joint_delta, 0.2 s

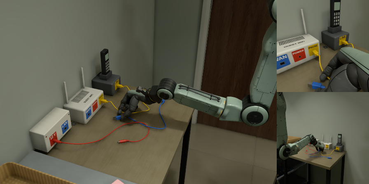R joints -8 -2 106 -16 -55 73, 635 63 806, 45 41 -79, 66 -75 -1, 10, tips 19 36 148, 21 77 150, 8 53 90, -13 48 80. Torso joints 631. Base. Camera 133 1035 1608, 34 -78 -53, -92 -40 0

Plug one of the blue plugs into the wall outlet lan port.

R496507478491514513499t500500500i501501500m500500500r500500500 B500500500
